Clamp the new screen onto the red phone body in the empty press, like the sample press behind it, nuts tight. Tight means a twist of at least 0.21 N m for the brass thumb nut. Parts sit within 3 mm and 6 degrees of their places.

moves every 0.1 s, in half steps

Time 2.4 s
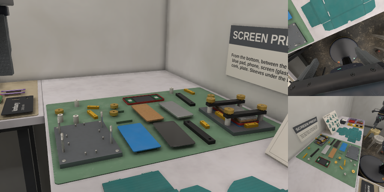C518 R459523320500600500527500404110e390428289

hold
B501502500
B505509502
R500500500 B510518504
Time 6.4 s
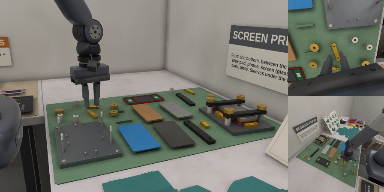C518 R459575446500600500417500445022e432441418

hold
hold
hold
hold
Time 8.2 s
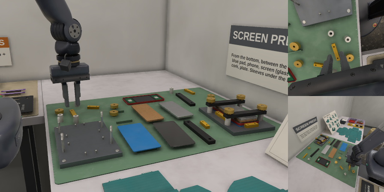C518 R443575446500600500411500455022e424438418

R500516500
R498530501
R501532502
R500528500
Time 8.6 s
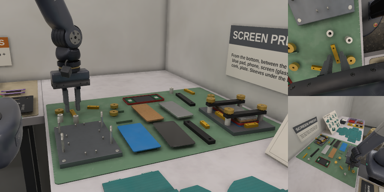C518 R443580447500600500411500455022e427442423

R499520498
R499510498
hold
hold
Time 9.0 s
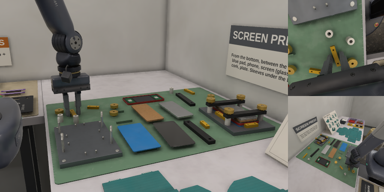C518 R443583447500600500411500455022e428444426

R502498499500500500486
hold
hold
hold
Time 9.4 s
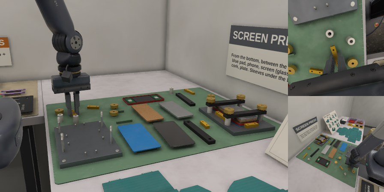C518 R443583447500600500411500455011e429444426

hold
R499500498500500500496
R499500498500500500504
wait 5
R501476489
R504452478
R508446458502502499500
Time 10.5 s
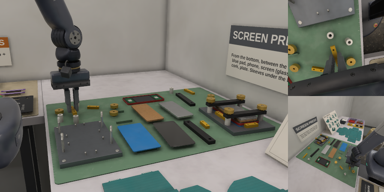C518 R444578445500600500411500455011e426440420

R513452438500504500500
R517454416500504500500
R522458398499504498500
R522464388499506498500
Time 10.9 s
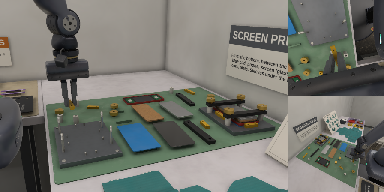C518 R447568427500600501409500457011e420432403

R523472387497506500500
R522486391497504500500
R521504399497504500500
R517526422
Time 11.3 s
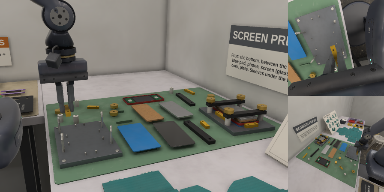C518 R451565404500600501408500461011e417430391

R511546445499502498500
R508554469
R505550485
R500530494
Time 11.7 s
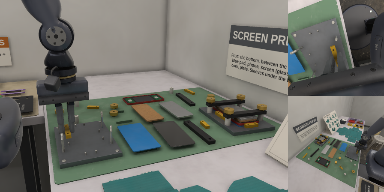C518 R453575397500600500408500462011e432434392

hold
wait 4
R500500500
hold
hold
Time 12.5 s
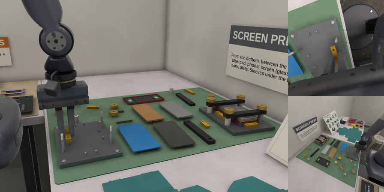C518 R453576397501600500408501462011e434435392

R500504503
R498508504
R498512504
R498514501
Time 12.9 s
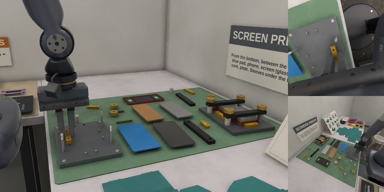C518 R453578397501600500408501462011e437436393

R499512498
R499514498
hold
hold
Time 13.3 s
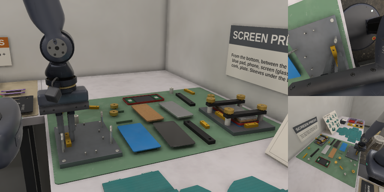C518 R453580397501600500408501462011e439438394

hold
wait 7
R500500500500500500510
R500500500500500500506
hold
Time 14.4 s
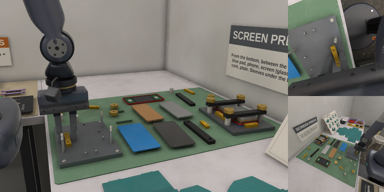C518 R453580397501600500408500462017e439438394

hold
hold
hold
R499478511500494500500
R501460528501484502505
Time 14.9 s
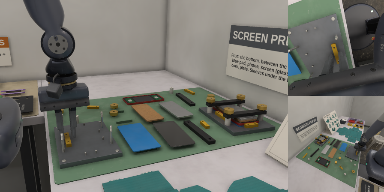C518 R453577399500600500409500459018e437436394

R503466564500468500500
R506484598500450500500
R507496621500438500500
R507502627501436502500
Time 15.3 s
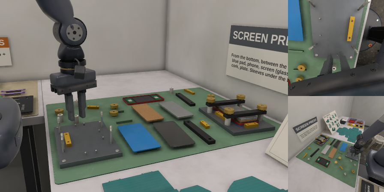C518 R454574421500600500431500427022e430435403

R507504629501434502500
R505504631501432502500
R507504629502434499500
R507502621502438499500
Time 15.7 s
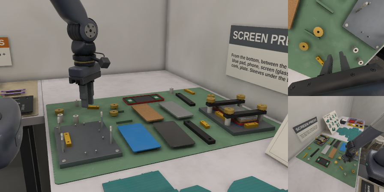C518 R456574449501600499474500403022e430440418

R505502600501448502500
R504502571501464502500
R503500534503482500500
R502500509503494500500
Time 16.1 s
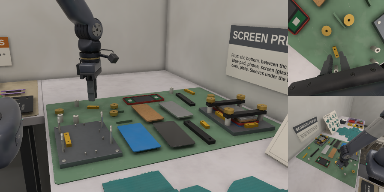C518 R456575462500600500497500400022e430444426

R500500497
R500500497500500500500
hold
R499500498
R499514498
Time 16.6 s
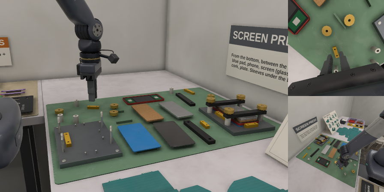C518 R457575462500600500497500400022e430444426

R499528498
R499532498
R499528498
R500520497
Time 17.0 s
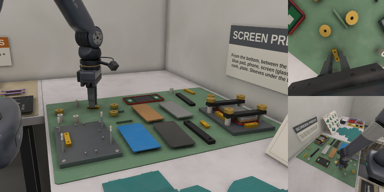C518 R456582462500600500497500400022e433448430

R502510499
hold
hold
R499498498500500500486
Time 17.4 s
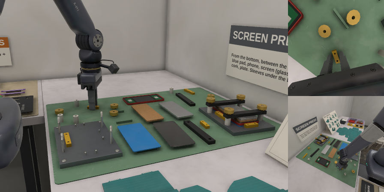C518 R456583462500600500497500400022e434449431

hold
hold
R500500497
hold
R500500497500500500496
R500500497500500500504
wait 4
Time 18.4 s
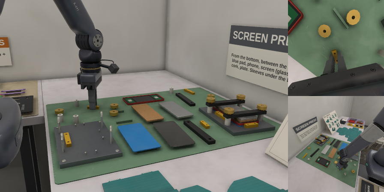C518 R456583462500600500497500400011e434449431

R500480484500496500500
R498462464500492500500
R499460438502484499500
R499470416500476500500
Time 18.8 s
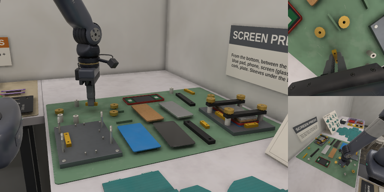C518 R456577455500600500504500400011e431444424

R498478398500472500500
R496486389500470500500
R496492389499470498500
R497498396497470500500
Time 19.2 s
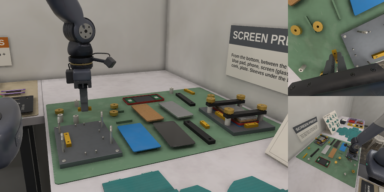C518 R455574435500600501523501403011e430437410

R498508422497478500500
R499516448500484500500
R499514474
hold
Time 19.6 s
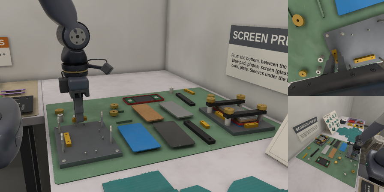C518 R455576420500600501538501407011e433437405

hold
hold
R500504500
R500508500
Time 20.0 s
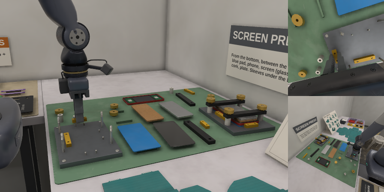C518 R455577420500600500538500407011e433437405

R500512500
R500516500
R500514500
R500508500
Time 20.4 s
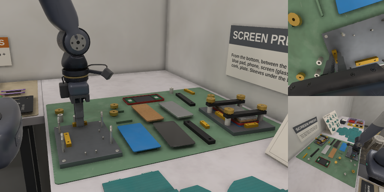C518 R455580420500600500538500407011e436439408

hold
R500502500
hold
hold
R500500500
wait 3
R499500498500500500510
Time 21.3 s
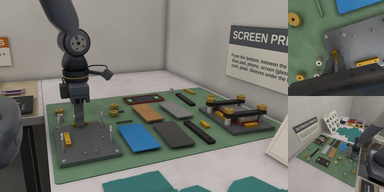C518 R455580420500600500538500407011e437440408

R499500498500500500506
hold
hold
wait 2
R502470499
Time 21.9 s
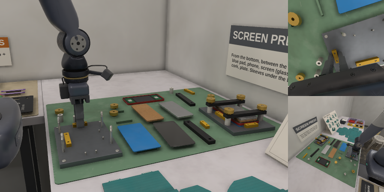C518 R455579420500600500538500407017e437440408

R503442500
R508432501500496500500
R524438500500488500505
R559462504500472500500
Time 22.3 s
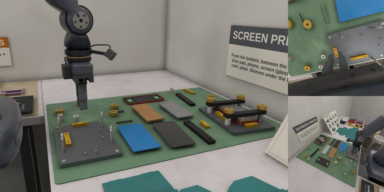C518 R459566420500600501544500410022e425433400

R592488508500458500500
R617506509500448500500
R623512510499444498500
R628516510499442498500
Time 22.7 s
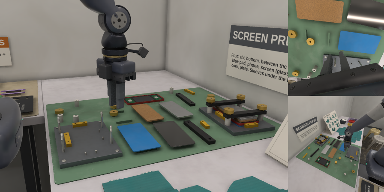C518 R484567423500600500576500435022e437438402

R630516512499442498500
R630516512500442500500
R625516510502442499500
R625516510500442497500
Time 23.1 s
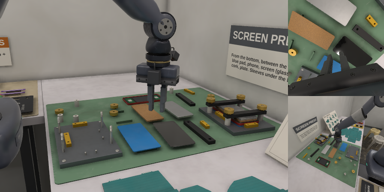C518 R513571425499600500596501473022e455450404

R627516511500442497500
R624516511500444497500
R616514511499446498500
R594510508499454498500
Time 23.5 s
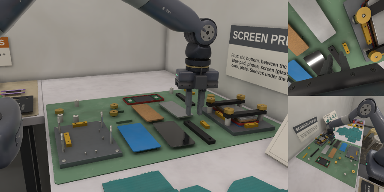C518 R540574427499600499599501515022e471467406

R569508506502468499500
R537502502502484499500
hold
R500498500
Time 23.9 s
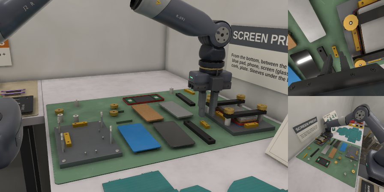C518 R546575428499600500597501525022e476475407

hold
R498502501
R496514501
R494528500502498499500
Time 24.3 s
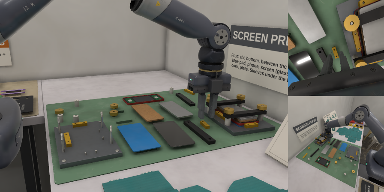C518 R546578428500600500597500525022e476476407

R496530501
R497526500
R499518498
R499510498
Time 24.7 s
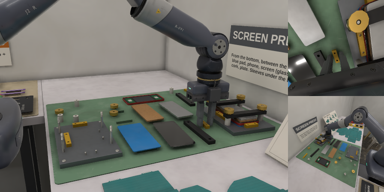C518 R546583428500600500597500526022e477479407

hold
hold
R499498498500500500486
hold
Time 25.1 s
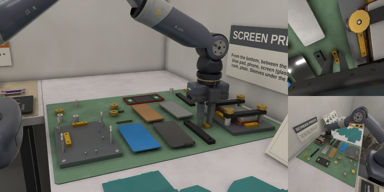C518 R546583428500600500597500526014e477479407

hold
hold
hold
R499498498500500500496
R499498498500500500504
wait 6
R497498500
hold
hold
hold
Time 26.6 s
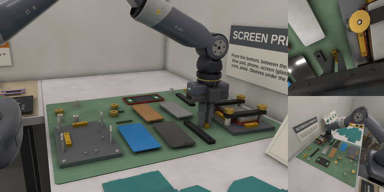C518 R546583428500600500597500526011e477479407

R484476490500508500500
R466456479500518500500
R444450464500530500500
R427460453500540500500
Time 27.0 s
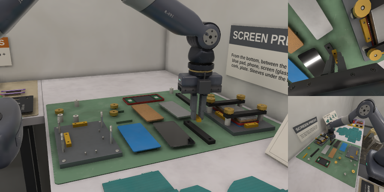C518 R537575423500600500600499509011e472469405

R410466443500548500500
R399472437498554501500
R395474435500558503500
R394474433501558502500
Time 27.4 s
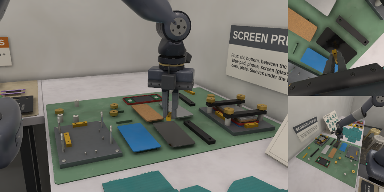C518 R515569409501600500595500468011e459451397

R395476435500556500500
R391478433498558501500
R391482433500558503500
R395488435500558503500
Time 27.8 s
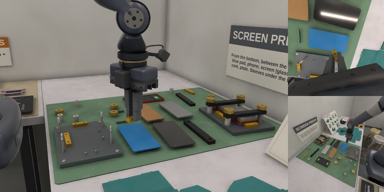C518 R491565395501600500572500430011e443439389

R405498440498552501500
R416510446500546500500
R428526454500540500500
R446538465498530501500
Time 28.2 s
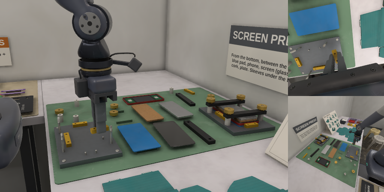C518 R474568384501600500545500410011e434435384

R465548478500520503500
R481548487500510500500
R492532494500504500500
hold
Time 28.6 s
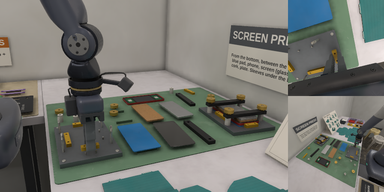C518 R470576382500600500538500407011e441438383

hold
hold
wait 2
R501500502
hold
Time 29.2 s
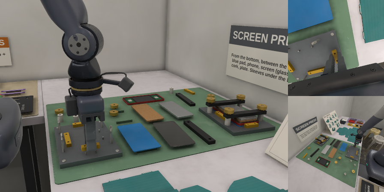C518 R470576382500600500538500407011e441438383

hold
hold
R500504500
R498508501
R498512501
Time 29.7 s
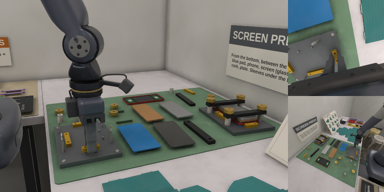C518 R470578382500600500538500407011e442439383

R500516500
R502514499
R500508497
hold
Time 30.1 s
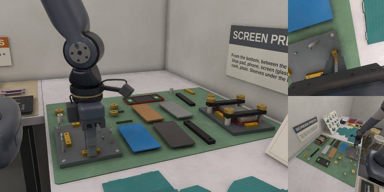C518 R470580382500600500538500407011e445440383

R502502499
hold
hold
R500500500
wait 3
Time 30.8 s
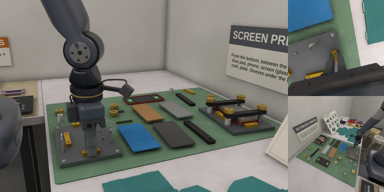C518 R470580382500600500538500407011e445440383

R500500500500500500510
R500500500500500500506
hold
hold
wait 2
